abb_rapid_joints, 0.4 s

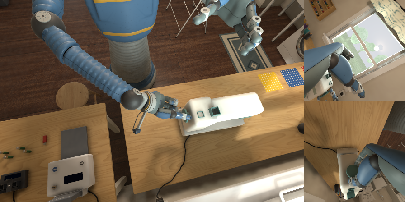R joints 86 8 80 52 136 50 -27, 851 180 1013, 39 90 -20, -48 2 -87, 41, tips 26 28 198, 26 120 200, 11 69 114, -19 65 102. L joints 147 55 28 141 -3 69 32, 688 273 1387, 79 -61 5, -61 -79 -1, 154, tips 26 17 196, 37 -167 199, 7 -168 200, -22 -169 194. Torso joints 336. Camera 998 -55 1722, -33 12 -94, 22 97 5
T_ROB_R: MoveAbsJ [85.6,8.0,79.7,51.6,135.6,49.8,-27.5], vmax, fine, tool0;
T_ROB_R: g_MoveTo 40.7;
T_ROB_R: Set_thumb [26.4,28.2,197.7];
T_ROB_R: Set_index [26.5,120.2,199.5];
T_ROB_R: Set_middle [11.1,69.3,114.5];
T_ROB_R: Set_ring [-18.5,64.7,101.8];
T_ROB_L: MoveAbsJ [146.9,55.5,28.3,140.7,-2.9,69.5,32.3], vmax, fine, tool0;
T_ROB_L: g_MoveTo 153.6;
T_ROB_L: Set_thumb [26.4,17.3,196.4];
T_ROB_L: Set_index [37.1,-167.0,198.5];
T_ROB_L: Set_middle [7.0,-167.6,199.6];
T_ROB_L: Set_ring [-22.1,-168.6,193.7];
Set_torso [335.9];

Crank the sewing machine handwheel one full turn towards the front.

T_ROB_R: MoveAbsJ [84.9,14.2,75.3,66.8,123.0,25.8,-37.0], vmax, fine, tool0;
T_ROB_R: g_MoveTo 25.6;
T_ROB_R: Set_thumb [27.2,43.2,195.8];
T_ROB_R: Set_index [28.4,105.5,197.6];
T_ROB_R: Set_middle [11.1,69.4,106.1];
T_ROB_R: Set_ring [-18.5,65.9,94.5];
T_ROB_L: MoveAbsJ [147.0,55.4,28.4,140.6,-2.8,69.3,32.3], vmax, fine, tool0;
Set_torso [334.8];
